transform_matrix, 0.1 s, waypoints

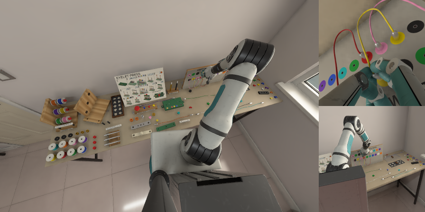R 680 -285 199, 48 9 -87, 86 16 49, 28, tips 0 28 100, 8 -1 144, 12 14 145, -12 16 147, -7 -1 144. Base. Camera 8 179 917, 48 -4 -88, -8 -100 0
matrix: -0.185 0.859 0.478 0.680 0.983 0.164 0.085 -0.285 -0.005 0.486 -0.874 0.199; gripper: 0.028; thumb: 0.000 0.028 0.100; index: 0.008 -0.001 0.144; middle: 0.012 0.014 0.145; ring: -0.012 0.016 0.147; little: -0.007 -0.001 0.144
base: 0.000 0.000 0.000

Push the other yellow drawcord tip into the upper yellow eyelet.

matrix: -0.185 0.863 0.470 0.684 0.983 0.164 0.086 -0.284 -0.003 0.478 -0.878 0.199; gripper: 0.015; thumb: 0.000 0.028 0.101; index: -0.005 0.001 0.137; middle: 0.006 0.013 0.143; ring: -0.006 0.012 0.144; little: 0.011 0.002 0.131
